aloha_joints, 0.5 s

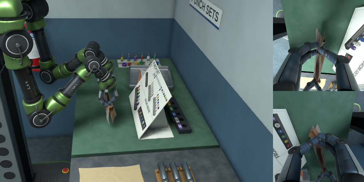R joints -20 0 133 -14 -95 -163, 448 -116 993, 0 0 -100, -100 5 0, 0, tips 0 -7 143, 12 6 144, -12 6 144. L joints -29 3 129 -19 -96 -158, 447 59 990, -1 0 -100, 100 1 -1, 0, tips 0 7 142, 12 -8 144, -12 -7 144. Torso joints 644. Base. Camera 380 -1304 1798, 15 84 -52, 99 -15 4
[-0.507, 0.054, 2.249, -0.328, -1.673, -2.763, 0.00, 0.000, 0.007, 0.142, 0.012, -0.008, 0.144, -0.012, -0.007, 0.144, -0.350, 0.001, 2.321, -0.251, -1.659, -2.851, 0.00, 0.000, -0.007, 0.143, 0.012, 0.006, 0.144, -0.012, 0.006, 0.144, 0.644, 0.000, 0.000, 0.000]

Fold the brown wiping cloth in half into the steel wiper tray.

[-0.499, 0.088, 2.257, -0.325, -1.712, -2.783, 0.00, 0.000, -0.008, 0.134, 0.012, 0.003, 0.139, -0.012, 0.004, 0.139, -0.343, 0.039, 2.330, -0.248, -1.706, -2.868, 0.00, 0.000, 0.009, 0.134, 0.012, -0.007, 0.138, -0.012, -0.006, 0.139, 0.644, 0.000, 0.000, 0.000]
